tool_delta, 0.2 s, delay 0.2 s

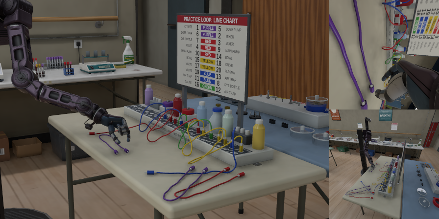R -157 486 1602, 37 66 -66, 90 -9 42, 14, tips 13 21 105, 13 58 105, 6 37 62, -8 34 56, -18 33 50. Base. Camera 526, 0 22 97, 100 0 0

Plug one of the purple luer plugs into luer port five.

R501500532500500501499t500500500i500500500m500500499r500500500l500500500 B500500500
